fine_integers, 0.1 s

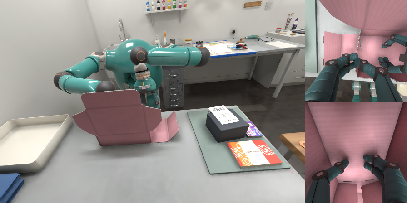R 570 -18 820, -2 21 -98, -100 2 2, 34, tips 0 -26 145, 12 25 145, -12 26 146. L 557 89 917, 24 7 -97, -2 -100 -8, 0, tips 0 3 143, 12 -4 145, -12 -4 145. Base. Camera 1043 119 1293, -83 -2 -56, 4 99 -9
57011,-1828,82022,-20918,21499,2450,3399,0,-2586,14479,1151,2459,14488,-1152,2587,14642,55656,8900,91681,-30411,500,-3698,0,0,315,14303,1151,-384,14541,-1151,-397,14537,0,0,0

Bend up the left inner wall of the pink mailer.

56874,-2004,80524,-20979,21588,2596,4154,0,-3006,14574,1152,3026,14785,-1151,2788,14699,55710,8900,91540,-30410,501,-3671,0,0,489,14380,1152,-482,14538,-1152,-489,14528,-5,2,0
